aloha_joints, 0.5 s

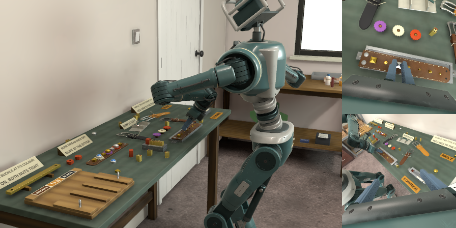R joints -48 47 79 129 -57 91 -45, 246 -369 258, 44 65 -62, 83 -56 -1, 110. L joints 73 22 -110 132 -150 96 114, 337 52 43, 55 -1 -83, -1 -100 0, 15. Torso joints 405. Base. Camera -356 1813 632, 39 -88 -27, -92 -40 0
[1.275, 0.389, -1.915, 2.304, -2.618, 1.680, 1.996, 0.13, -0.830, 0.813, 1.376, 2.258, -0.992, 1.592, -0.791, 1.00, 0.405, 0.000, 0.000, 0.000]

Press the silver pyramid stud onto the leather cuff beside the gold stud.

[1.261, 0.393, -1.930, 2.292, -2.641, 1.667, 1.996, 0.00, -0.830, 0.813, 1.376, 2.258, -0.992, 1.592, -0.791, 1.00, 0.405, 0.000, 0.000, 0.000]
